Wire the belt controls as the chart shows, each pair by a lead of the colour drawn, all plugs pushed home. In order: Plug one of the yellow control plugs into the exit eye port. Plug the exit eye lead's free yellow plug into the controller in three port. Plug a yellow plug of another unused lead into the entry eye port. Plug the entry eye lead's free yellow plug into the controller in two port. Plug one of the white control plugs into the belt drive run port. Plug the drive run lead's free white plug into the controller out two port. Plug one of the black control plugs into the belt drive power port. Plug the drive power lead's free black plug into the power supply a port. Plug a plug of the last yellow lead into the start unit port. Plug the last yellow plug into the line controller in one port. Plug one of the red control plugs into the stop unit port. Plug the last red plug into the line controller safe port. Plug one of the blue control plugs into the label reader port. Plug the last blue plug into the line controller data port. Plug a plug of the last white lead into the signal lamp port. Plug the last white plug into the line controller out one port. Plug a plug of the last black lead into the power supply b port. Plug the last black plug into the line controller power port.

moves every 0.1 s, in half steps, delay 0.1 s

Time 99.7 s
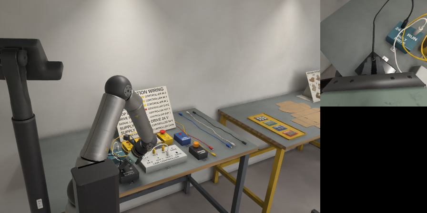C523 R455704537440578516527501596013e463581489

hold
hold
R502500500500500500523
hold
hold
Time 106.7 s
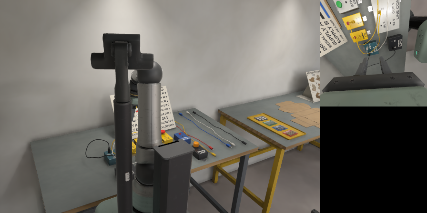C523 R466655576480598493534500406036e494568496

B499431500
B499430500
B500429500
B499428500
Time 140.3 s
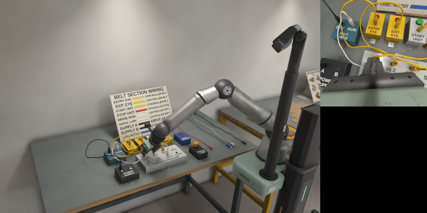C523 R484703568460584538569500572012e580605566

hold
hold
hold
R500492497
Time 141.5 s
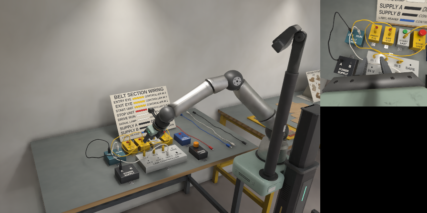C523 R488673564460584538569500572036e592592568

R567418522497508495500
R595444538493518493500
R609464551489528491500
R611480561484534487500
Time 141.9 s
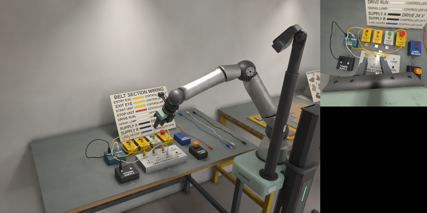C523 R507659572469587538577500563036e609580571

R612488568481540487500
R607492576478546486500
R599496582476550487500
R590500590473552490500
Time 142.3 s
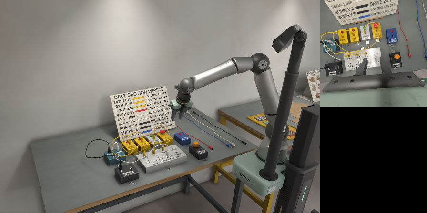C523 R531657588488595530594501534036e623573575

R584502595470554492500
R576504601469556495500
R565506603469556497500
R555508606470556502500
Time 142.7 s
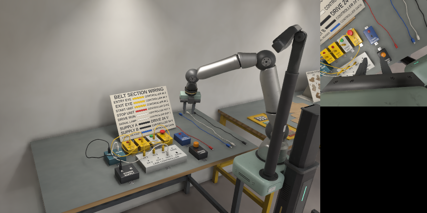C523 R547657610500600509600500492036e630571581

R545510610470556506500
R535514612470556509500
R524516615470556513500
R514518617473558517500
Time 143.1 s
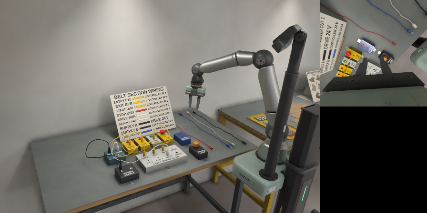C523 R555660635492599486587500451036e630574593

R505518619475558520500e497526576
R495520618476556522500
R486524620480556524500
R475526618484556526500
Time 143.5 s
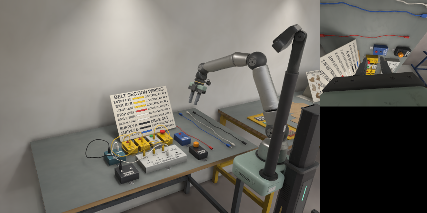C523 R555665661468592477557500418036e629581609

R465528617486556529500
R455532617489554530500
R446534614494554529500
R437536608498552528500
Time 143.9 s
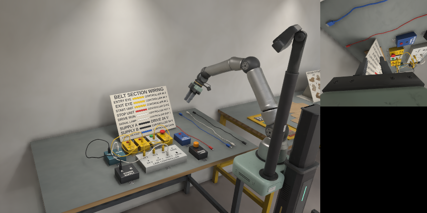C523 R545672688442580489518499402036e627591624

R429540604501550529500
R423548598501546526500
R418554589504540524500
R424560573507532520500
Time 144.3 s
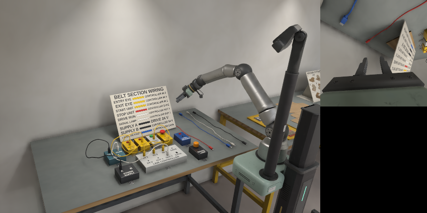C523 R529682710427567512484499401036e621606636

R436564555505526514500
R451558535504518509500
R467548516
R485534506
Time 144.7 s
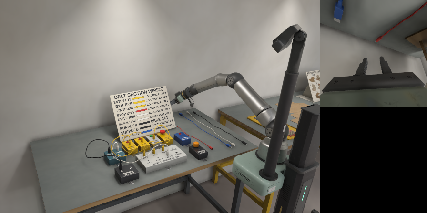C523 R519695719425562523471500404036e615620642

R491518501
R496508501
hold
hold
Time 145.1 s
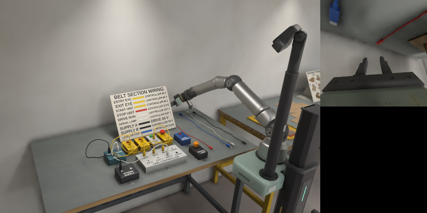C523 R518697720425562523471500404036e614622643

hold
R481512491501500504504
R465526485502500506500
R460536484502500506500
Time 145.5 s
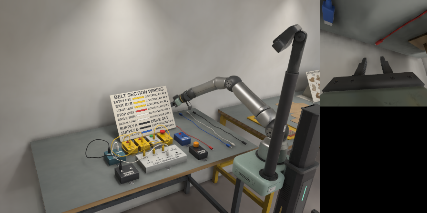C523 R516699718423560523471500404040e614623643

R464536486503500508500
R473540490502500506500
R484540494501500504500
R492536496
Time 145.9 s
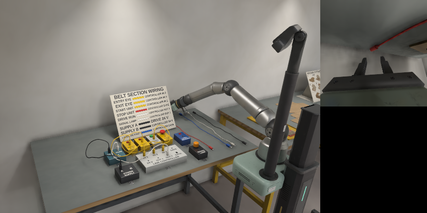C523 R508709715421556524471500404040e612633646

R497532500
R499524498
R500518500
hold
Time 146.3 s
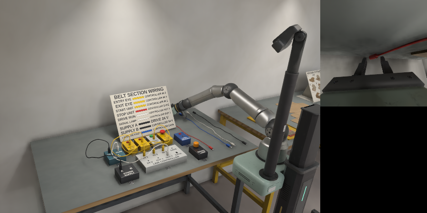C523 R508715715421556524471500404040e612637648

R500502500
hold
hold
R500500500500500500476
hold
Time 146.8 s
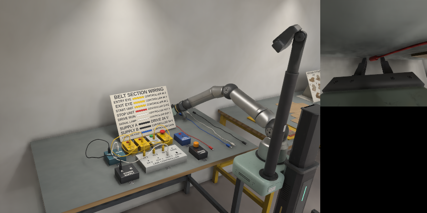C523 R508715715421556524471500404039e612637648

hold
hold
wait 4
R500500500500500500492
R500500500500500500492
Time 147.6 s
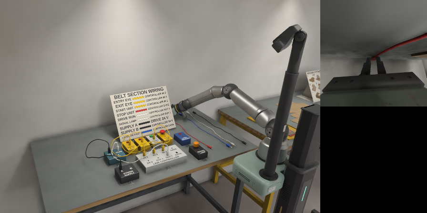C523 R508715715421556524471500404017e613637648

R500500500500500500492
R500500500500500500493
R504494502500500500493
R512484504500500500494
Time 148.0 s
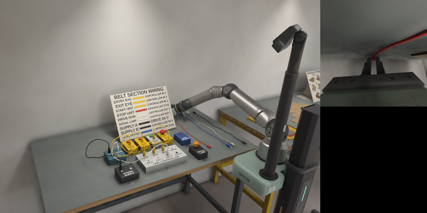C523 R508715715421556524471500404013e613637648

R532472507
R559460510
R576444510
R579434508
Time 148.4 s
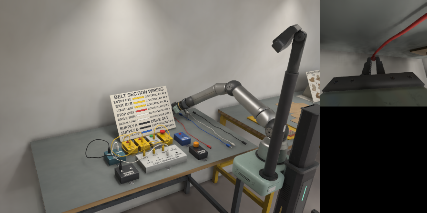C523 R518707717421555525470500405013e623626649

R566422493498494497500
R550410470496484488500
R539412444495470479500
R538430422497456471500
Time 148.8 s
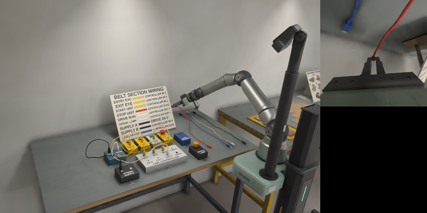C523 R531689713422560517479500402013e627608640

R539448414499448464500
R534460413500446461500
R527468417503444459500
R524474420508444460500
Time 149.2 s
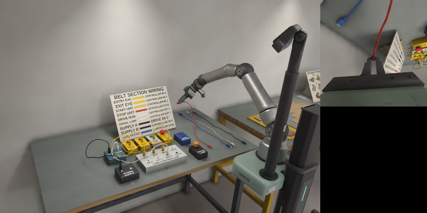C523 R539678695439579490517501401013e623599631

R520476420512444462500
R514476422516444464500
R508480424519444465500
R505480423523444467500
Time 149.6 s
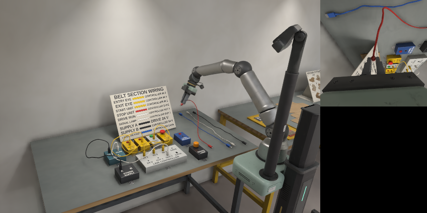C523 R543673678469593480556501417013e616594621

R500482424528444470500
R498482423530444474500
R491482425531444478500
R486484424533444481500
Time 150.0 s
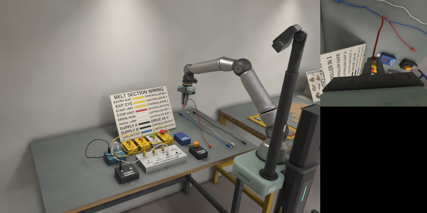C523 R543669661496600494586501449013e613587606

R482486425536446485500
R474486425536446489500
R465486426537446494500
R455488426538446498500
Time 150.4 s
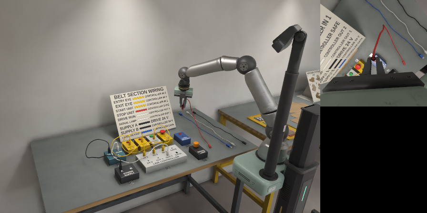C523 R538666645502598522599500489013e614580591

R442492428537446504500
R427496431536448506500e498494460
R417510441532456507500
R416534457522466507500
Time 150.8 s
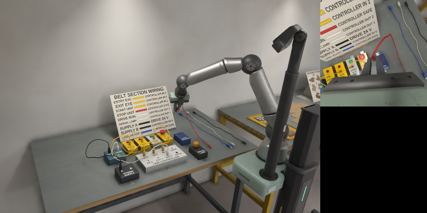C523 R524664629486587546596500529013e612579581

R436564474512480506500
R469594490505492504500
R493602497
R501590502
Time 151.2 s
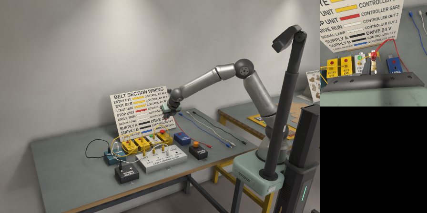C523 R513681624477583551591499542013e601586580

R502566503
R503546500
R500530500
R500520500
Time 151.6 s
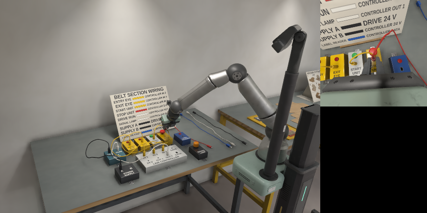C523 R513694624477583551591500542013e596590579

R500512500
hold
hold
hold
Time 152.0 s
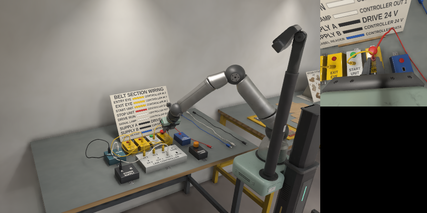C523 R513696624477583551591500542013e595590579

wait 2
R501508502502500499500
R502518503502500496500
R501520502
R500518500
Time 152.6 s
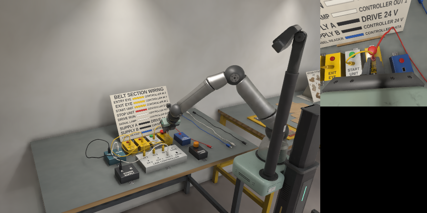C523 R513699625478583552591498541013e593592579

R502516499
R500514500
R500514500
R500516500
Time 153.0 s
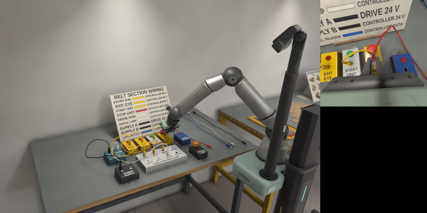C523 R514702624478583552591498541013e592593578

R500522500
R500524500
R501522502
hold
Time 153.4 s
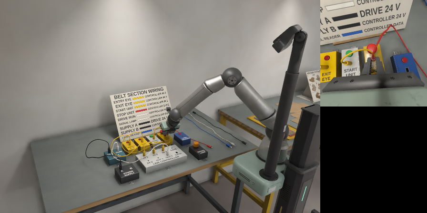C523 R513704624478582553591498541013e591594577

R500508500
R500502500
hold
hold
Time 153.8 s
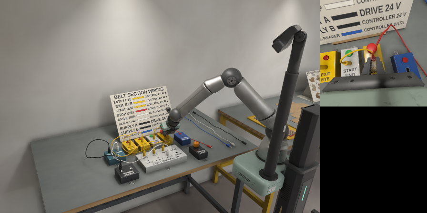C523 R513704624478583552591498541013e591594578

hold
R500502500499500498523
hold
R501502502500500500500
hold
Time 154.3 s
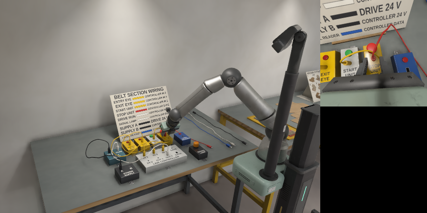C523 R513704624479583552591498541036e591594578

R502492496
R505480489
R507460483
R510436476
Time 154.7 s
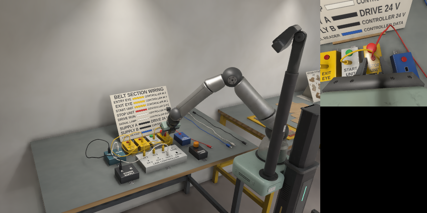C523 R514701623478583552591498541036e594591577

R508410477
R504392488
R503382498
R504376499
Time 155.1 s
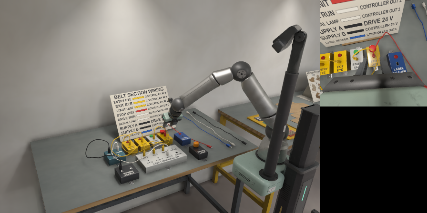C523 R516680619478583552591498542036e606582577

R529388497490500492500
R570416492473500482500
R602448489460498474500
R616482487451496468500
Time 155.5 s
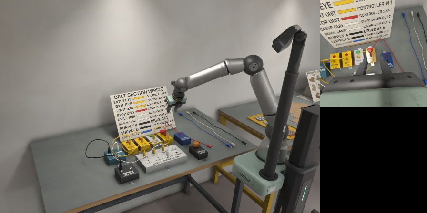C523 R526658618485590540590496542036e621574579

R617508486444496466500
R613522487441496465500
R608530487439496465500
R604540488437496466500
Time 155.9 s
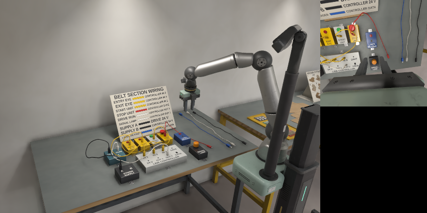C523 R552659615509600500587493548036e627573586

R598554490438498468500
R595568489439498469500
R582584491443498471500
R564600494448498475500
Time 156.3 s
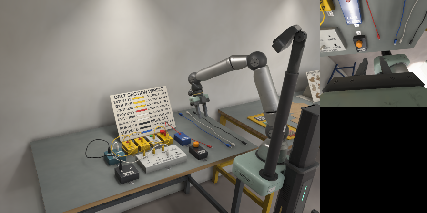C523 R573672612531585457585497553036e621579599

R542606497460498482500e450568589
R522602499478500489500
R509586499492500496500
R502562499
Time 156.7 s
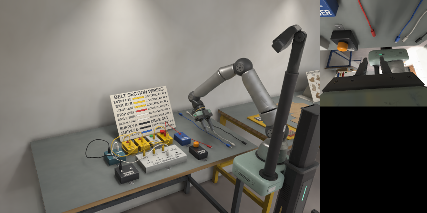C523 R581694612540567438584500554036e611593615

R500538500
R498520501
R500510500
hold
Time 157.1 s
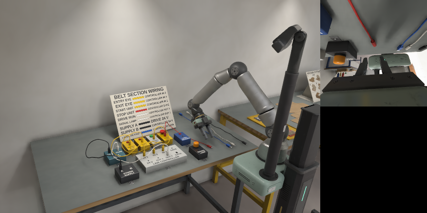C523 R581701611540567438584500555036e609595617

hold
hold
R504526499495494496493
R509552499490488492500
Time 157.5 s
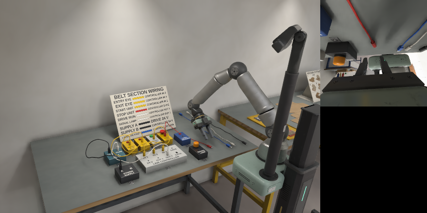C523 R581704611542566438583500556029e608597618

R506554501493490493500
R504542499496494498500
R502532499499496498500
R500522500
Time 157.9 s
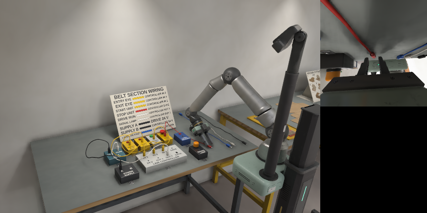C523 R582714611548561437579500561029e602606622

hold
R500502500
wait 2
R502500499500500500471
hold
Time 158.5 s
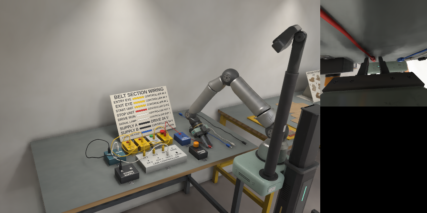C523 R582715611548562438579500561029e602607622

hold
hold
R500496500
R500480500
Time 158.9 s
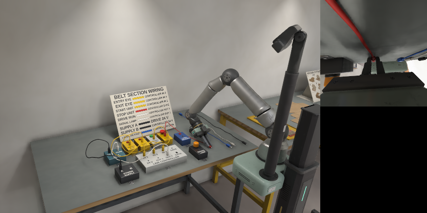C523 R582715611548561438579500561013e602606622

R500460500
R500426500
R498396501501500502500
R493382497511500505500
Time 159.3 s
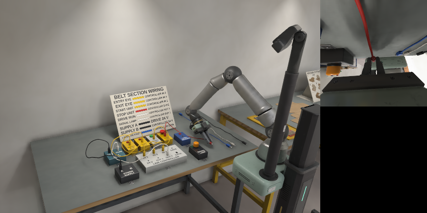C523 R582702611548562438579500561013e608597617

R485382493522500507500
R468390486538502512500
R450402481550504519500
R438418475556504524500
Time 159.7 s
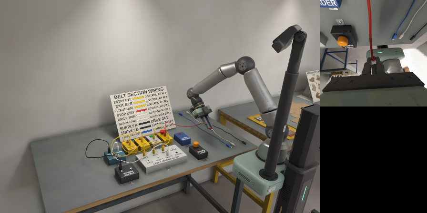C523 R577677609541578453580492559013e620579598

R427432473560506526500
R422444472560508529500
R419454471558508530500
R417464473556508531500
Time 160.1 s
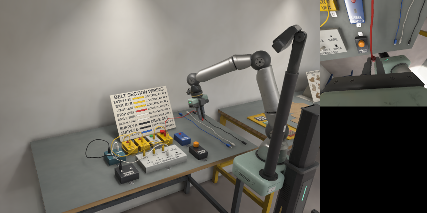C523 R561663603522597493586485549013e629572581

R415472469555508532500
R412480469551508535500
R410490470549506534500
R409506468543506531500
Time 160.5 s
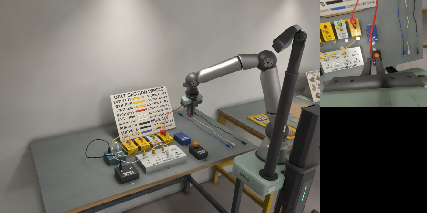C523 R541657597498595532592489538013e627571573

R412524469538504530500
R429558476530502525500
R452590485521502517500
R475610493510500508500
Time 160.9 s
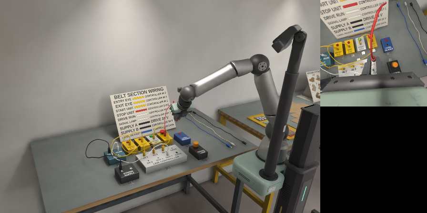C523 R524665590481581555594499533013e613577568

R494616499504500502500
R504600502
R502580503
R503558500
